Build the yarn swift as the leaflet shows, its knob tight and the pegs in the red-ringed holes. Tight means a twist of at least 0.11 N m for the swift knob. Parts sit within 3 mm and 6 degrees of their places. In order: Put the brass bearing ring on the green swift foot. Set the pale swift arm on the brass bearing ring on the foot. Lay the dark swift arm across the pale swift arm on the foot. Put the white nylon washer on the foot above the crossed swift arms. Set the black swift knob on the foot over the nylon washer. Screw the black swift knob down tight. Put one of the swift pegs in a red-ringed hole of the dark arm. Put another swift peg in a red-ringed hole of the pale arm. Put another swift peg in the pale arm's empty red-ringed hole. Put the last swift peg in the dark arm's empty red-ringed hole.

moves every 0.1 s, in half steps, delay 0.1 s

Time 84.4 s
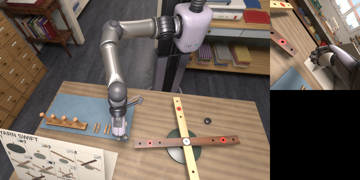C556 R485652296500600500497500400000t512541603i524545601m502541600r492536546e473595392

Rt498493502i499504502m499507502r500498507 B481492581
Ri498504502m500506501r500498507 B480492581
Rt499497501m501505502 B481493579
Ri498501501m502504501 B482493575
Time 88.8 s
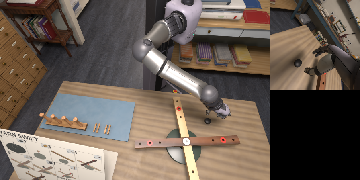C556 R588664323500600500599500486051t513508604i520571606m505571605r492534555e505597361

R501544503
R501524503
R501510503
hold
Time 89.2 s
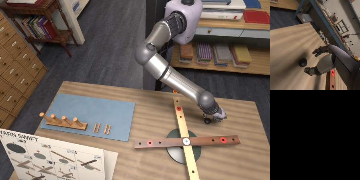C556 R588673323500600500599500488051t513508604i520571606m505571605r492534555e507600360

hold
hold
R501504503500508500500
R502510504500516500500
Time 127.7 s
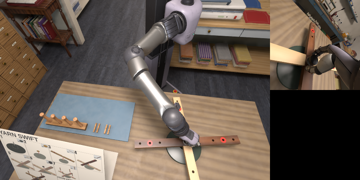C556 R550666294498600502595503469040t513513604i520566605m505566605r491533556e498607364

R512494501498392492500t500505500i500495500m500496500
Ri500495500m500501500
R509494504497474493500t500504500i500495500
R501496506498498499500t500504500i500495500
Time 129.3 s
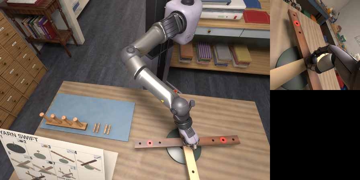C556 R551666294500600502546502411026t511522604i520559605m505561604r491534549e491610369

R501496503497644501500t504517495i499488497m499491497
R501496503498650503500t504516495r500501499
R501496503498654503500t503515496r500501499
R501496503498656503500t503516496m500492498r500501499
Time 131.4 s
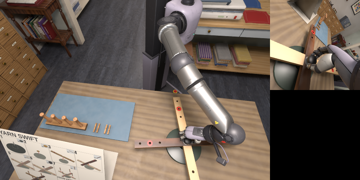C556 R551666294500600501408500539027t515519604i521559606m505559604r491536547e542606352

R499496502498474499500t499497500i499503500m500504500e472486498
R498496499498438499500t499494500i500505500m500505500r500499501
R500496500498402499500i500504500m500504501r500499504e407458509
R499498502498372499500t499497500r500498506
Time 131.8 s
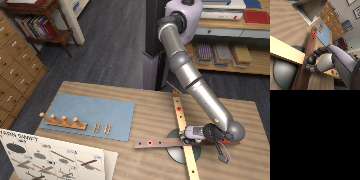C556 R551666294500600501404500528034t514516604i520563606m505562604r491536547e539604352

R501498506498358499500m501502501r500499506
R504498505498352499500r500499504
R506498506500352500500r500500503e368498539
R506498506500350500500
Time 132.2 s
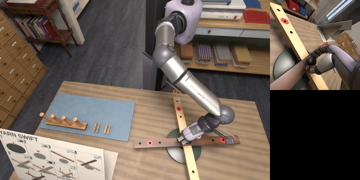C556 R551666293500600500412500452040t513513604i520565606m505565605r491534554e517597356

R504498505500350500500
R504498505498350499500
R504498505498352499500
R502498504498356499500
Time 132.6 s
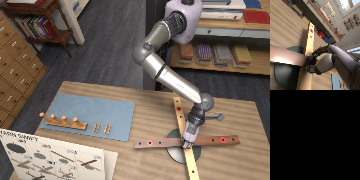C556 R551666294500600501472501404040t513513604i520565606m506565605r491534555e498604364

R501498503497360498500
R500498500497366498500
R500498500497372498500
R500496500497376498500
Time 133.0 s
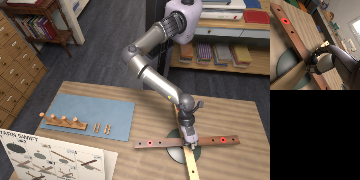C556 R551666295500600502543502410040t513513604i520565606m506566605r491534555e491610369

R499496497497380498500
R499496497497378498500
R501494498497370498500
R506494499496368495500t500504500i500495500m500495500
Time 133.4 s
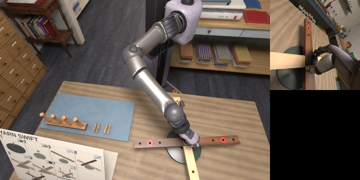C556 R550666294499600502584502446040t513513604i520565606m506566605r491534555e494608367

R511492502497400493500t500505500i500494500m500499500
R511494502497442493500i500499500
R508494503499478494500t499504500
R502496504499498497500t499504500
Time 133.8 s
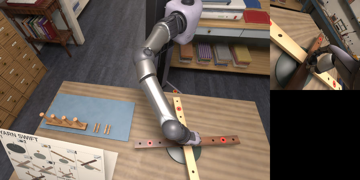C556 R551666294500600501600500500034t513517604i520562606m506565606r491534555e506605359

R502498504500506500500t499500500i499497500m500499500
R503498502500516500500t500507499i499493499m500495499r500500499
R502498501501548503500t502518495i499488497m499490497r500500498e454510525
R499498502501586503500t503528490i499485496m499486495
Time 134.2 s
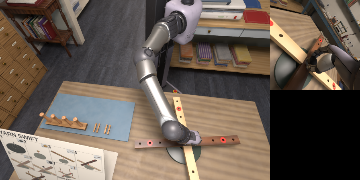C556 R551666294500600501600500497029t512519605i520559605m505562605r491534555e504605360

R501498503499612502500t503528489r500500498
R502496504498620499500t503528489i498485496m500487496r500500498
R503496502497620498500r500500498
R504496501497620498500t503526490i497484495r500500498
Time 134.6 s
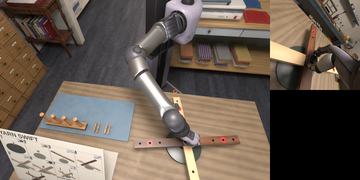C556 R551666294498600502588502452024t512523604i521558605m505560604r491534552e495608366

R504496501497620498500t503523492i498485496m500487496r500500498
R503496502497626498500t503519494i498488497m500490497r500500498
R502496501497634501500t502515496i498491498m500492498r500501498
R502496501497640501500t502512497i498492498m500494498r500501498
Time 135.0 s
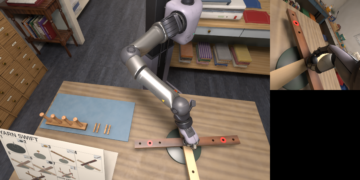C556 R551666294500600502543502410024t512522604i521558605m505560604r491534550e491610369

R499496502499646502500t502510498i498493499m500494499r500501498
R499496502498648503500i499492498
R498496503498650503500t503513496i499490497m499493498r500501499
R498496503499652504500t502514496m499492498
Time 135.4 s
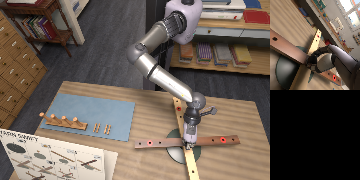C556 R551666294502600502472502404026t513521604i520559605m506561605r491535548e500602363

R499496504499652504500m500493498e635484454
R499496504501650503500t500519494i498489497m500492497
R500496507501648503500t501522493m500492497
R500494507501648503500
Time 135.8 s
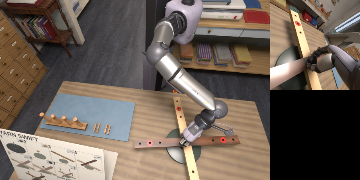C556 R551666293501600501412501453025t513520604i521557605m506559605r491536547e520597355

R500494510501644503500t504521493
R502494511500614500500t506520494
R503494514500574500500t510518495i497493498m499491497
R502494511t513515496m499493498
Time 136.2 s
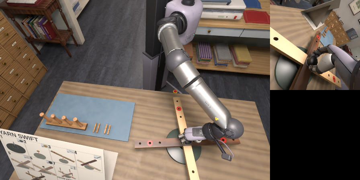C556 R551666293500600501403500524024t505522603i522557605m506560604r491536547e539603352

Rt512513497i497492498m499497499
Rt512512497i498493498
Rm500499500
Rt511510498i498493499
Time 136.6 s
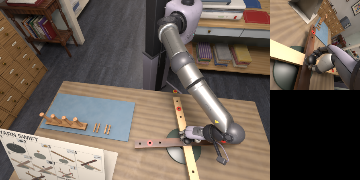C556 R551666294500600500408500539024t508521604i521558605m505558604r491536547e543606352

Rt504504500i499497500m500499500
Rt499500500i500499500m500500499
Rt499498500i500501500m500501500
Rt500497500i500503500m500503500
Rt500496500i500504500m500504500
Rt502493500i499506499m500506500r500499503
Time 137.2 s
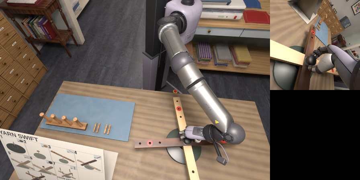C556 R551666294500600500408500539029t507519604i521561606m505560604r491536547e543606352

Rt503495500i499504499m500504500r500498505
Rt504497500i499502500m500502501r500498506
Rm500501501
Rt502500500r500500503
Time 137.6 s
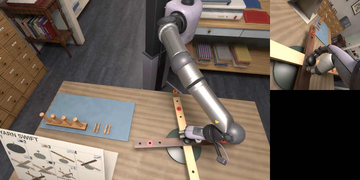C556 R551666294500600500408500539040t511513604i520566605m505565605r491534552e543606352

Rr500500502
hold
Rr500500501
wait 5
R499496502
hold
hold
hold
R501478503
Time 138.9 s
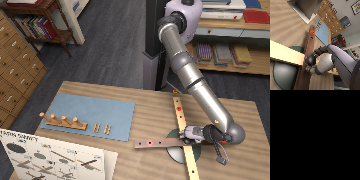C556 R551666294500600500408500539040t512513604i520566605m505565605r491534555e543606352

R501456503
R501436503
R499430504
R499436504
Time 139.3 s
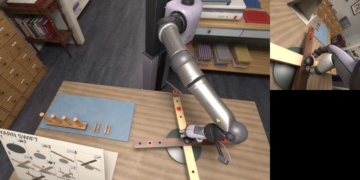C556 R551661294500600500408500539040t512513604i520566605m505565605r491534555e542604352

R499450504
R501468503
hold
hold
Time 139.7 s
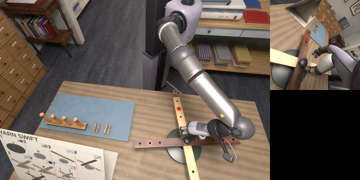C556 R551653294500600500408500539040t512513604i520566605m505565605r491534555e542599353

hold
hold
R492494502500492500500t501503501i500496500m500497500
R483490500500484500500t501508499m500496499
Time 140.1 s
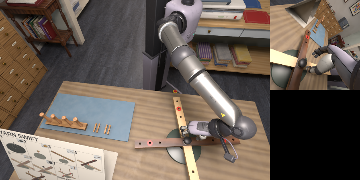C556 R551652294500600500408500539040t512513604i520566605m505565605r491534555e542599353

R469484499500472500500t501503500i500497500m500497500e457462510
R461480500500464500500t501510498i499495499m500495499r500500499
R454476500500456500500t500498501i499500500m500500501r500500501
R452476499500454500500i500501500
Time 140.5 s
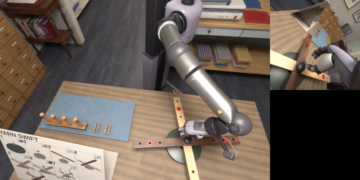C556 R547650293500600500403500526027t513521603i520560605m505560605r491534555e537595354

R451474498500452500500r500500501
R451474498500452500500t500498500m500501500
R451474498500450500500
R451476501500450500500
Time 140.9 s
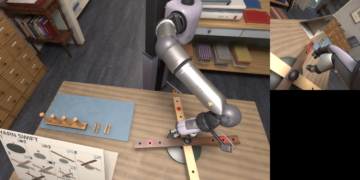C556 R539646293500600501400500501033t513517605i520562605m505562606r491534556e526589356

R452476499498452499500e420496526
R455476499498454499500e423504525
R460480499500460500500
R467482499500466500500
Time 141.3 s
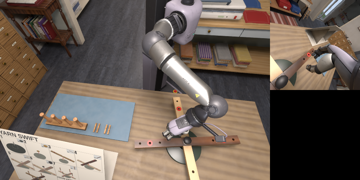C556 R532643292501600500403501476033t513517604i520562605m505562605r491534556e514587360

R476486500500474500500
R483490500500482500500
R490492500500488500500
hold
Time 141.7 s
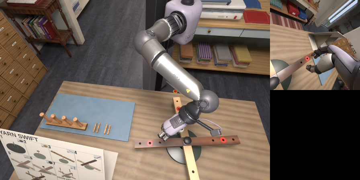C556 R527641292501600501407501462033t513517604i520562605m505562605r491534556e506589364

hold
R501498503
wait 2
B500500499
B501498493
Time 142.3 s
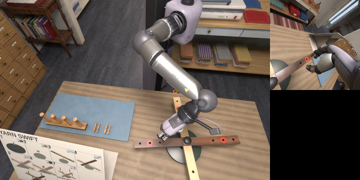C556 R527641292501600501408501461033t513517604i520562605m505562605r491534556e506589364

B501496481
B502492466
B503489452
B504486440
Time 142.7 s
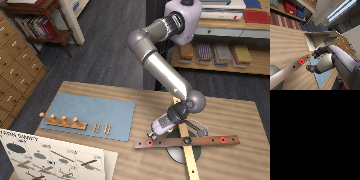C556 R515641292500600501406501467033t513516604i520562605m505562605r491534556e500589365

B504485432
B504484426
B504483422
B504482421
